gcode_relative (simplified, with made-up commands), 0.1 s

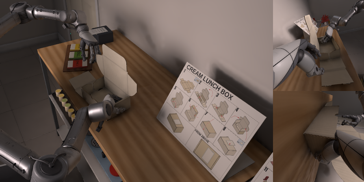R 699 -109 31, 80 18 -57, -22 97 0, 6, tips 17 41 133, 24 62 134, 7 64 133, -11 64 131. L 606 190 145, -19 -28 -94, -55 83 -14, 42, tips 14 -21 134, 25 -80 135, 6 -80 135, -11 -81 131. Base. Camera 417 -1110 920, 26 75 -60, 94 -33 0

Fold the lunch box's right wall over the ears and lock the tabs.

T1 G91 G1 X-0.7 Y1.6 Z0.7 A-0.2 B-0.3 C0.3 S7.1
T1 M100 (thumb) -0.1 -0.5 -1.0
T1 M100 (middle) 0.0 1.1 0.0
T2 G91 G1 X-0.3 Y-0.3 Z0.3 A0.0 B0.0 C0.0 S42.6
